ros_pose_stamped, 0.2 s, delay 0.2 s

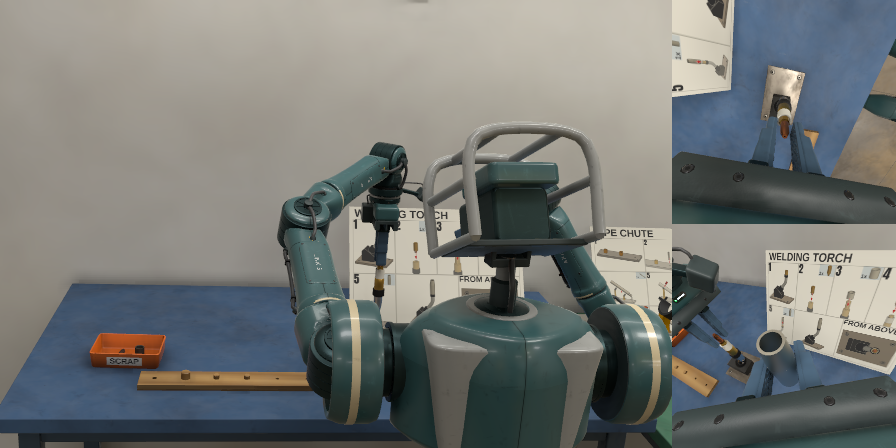R 546 -82 295, 71 44 -54, 53 -85 1, 25. L 558 92 234, -1 0 -100, -100 3 1, 18. Base. Camera -1068 371 766, 96 -11 -27, -10 -99 5
right_pose: {position: {x: 0.5462, y: -0.0824, z: 0.2952}, orientation: {x: -0.844, y: -0.244, z: -0.460, w: 0.130}}
right_gripper: {position: 0.0247}
left_pose: {position: {x: 0.5580, y: 0.0917, z: 0.2339}, orientation: {x: 0.697, y: -0.717, z: -0.005, w: 0.003}}
left_gripper: {position: 0.0179}
base: {forward: 0.0000, left: 0.0000, turn_left: 0.000}

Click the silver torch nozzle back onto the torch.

right_pose: {position: {x: 0.5459, y: -0.0824, z: 0.2955}, orientation: {x: -0.844, y: -0.244, z: -0.461, w: 0.130}}
right_gripper: {position: 0.0000}
left_pose: {position: {x: 0.5580, y: 0.0917, z: 0.2337}, orientation: {x: 0.937, y: -0.350, z: -0.005, w: -0.003}}
